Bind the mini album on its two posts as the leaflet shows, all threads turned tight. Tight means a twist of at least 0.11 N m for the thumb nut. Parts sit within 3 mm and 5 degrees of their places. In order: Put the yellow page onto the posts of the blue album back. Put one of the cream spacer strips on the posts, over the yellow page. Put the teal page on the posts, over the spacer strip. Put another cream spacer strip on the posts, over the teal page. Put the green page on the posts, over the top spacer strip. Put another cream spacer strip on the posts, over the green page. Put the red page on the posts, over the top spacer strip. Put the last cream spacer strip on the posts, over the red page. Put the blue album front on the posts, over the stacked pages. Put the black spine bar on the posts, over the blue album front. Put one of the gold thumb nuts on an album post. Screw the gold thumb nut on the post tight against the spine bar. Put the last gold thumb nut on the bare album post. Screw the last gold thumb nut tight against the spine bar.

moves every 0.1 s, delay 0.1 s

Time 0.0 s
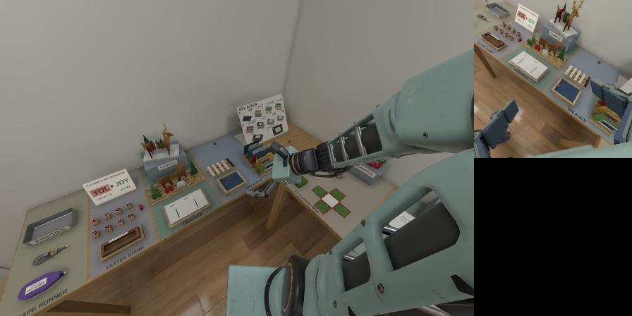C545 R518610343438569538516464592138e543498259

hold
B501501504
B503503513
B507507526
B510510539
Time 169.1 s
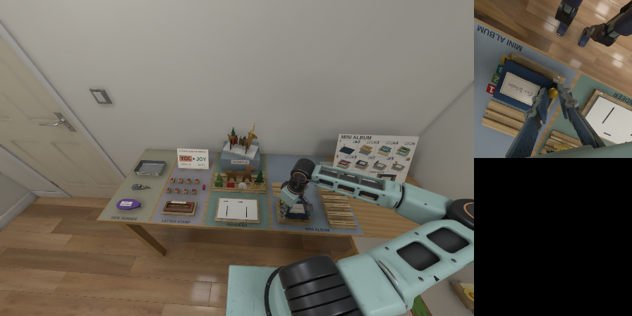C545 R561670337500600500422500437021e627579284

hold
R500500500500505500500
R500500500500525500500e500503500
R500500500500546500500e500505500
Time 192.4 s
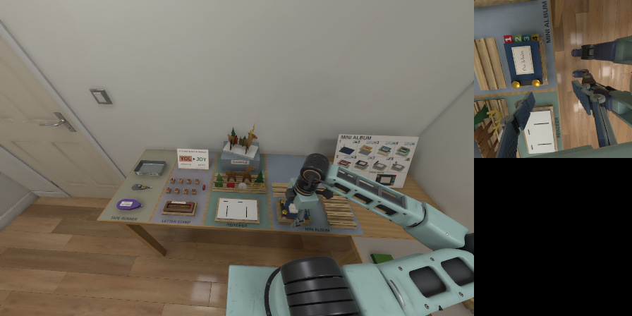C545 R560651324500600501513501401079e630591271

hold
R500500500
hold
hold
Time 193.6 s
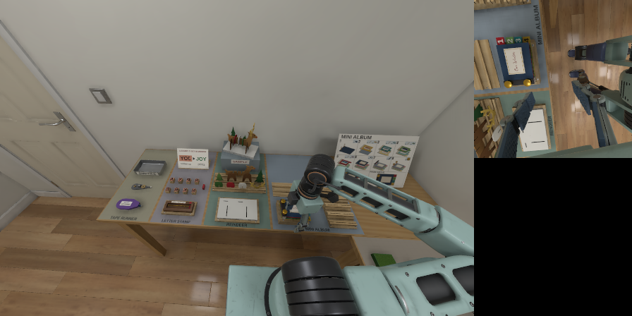C545 R560648319500600499513499401079e631588268

done
